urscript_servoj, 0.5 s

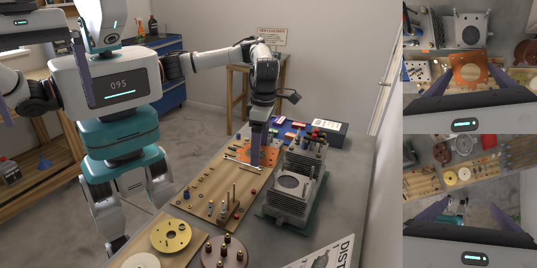R joints 151 28 -121 75 -41 107 -140, 420 -200 461, 0 0 -100, 0 -100 0, 128. L joints 108 55 -101 97 -79 93 -106, 474 302 187, 0 0 -100, 54 -84 0, 110. Torso joints 389. Base. Camera 953 -205 652, -73 46 -50, 55 83 -5
servoj([2.6430, 0.4838, -2.1197, 1.3106, -0.7086, 1.8691, -2.4480]) # right
rq_move(0) # right
servoj([1.8831, 0.9599, -1.7638, 1.6856, -1.3831, 1.6159, -1.8533]) # left
rq_move(37) # left
set_torso([0.389])
set_base([0.000, 0.000, 0.0000])

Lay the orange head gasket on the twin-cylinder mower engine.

servoj([1.8181, 0.7471, -1.7356, 1.1478, -1.4096, 1.6473, -2.3128]) # left
rq_move(41) # left
